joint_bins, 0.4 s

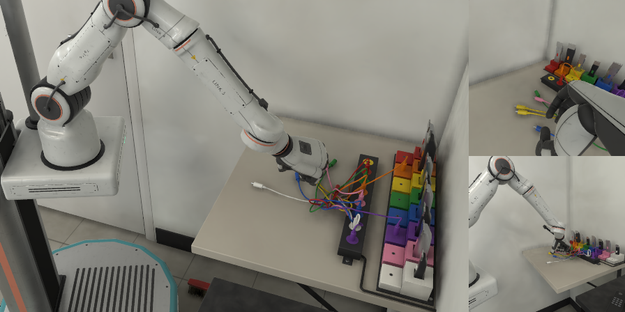R joints 20 33 106 -95 -37 116, 690 -49 41, 1 43 -90, 100 -2 0, 9, tips 24 45 155, 25 89 157, 9 61 105, -14 57 94, -31 56 84. Torso joints 525. Base. Camera 392 -1119 919, 8 79 -61, 100 -9 2

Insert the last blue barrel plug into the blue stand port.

126 138 132 152 138 101 16 128 128 128 128 128 128 128 128 128 128 128 128 128 128 128 128 128 128 128
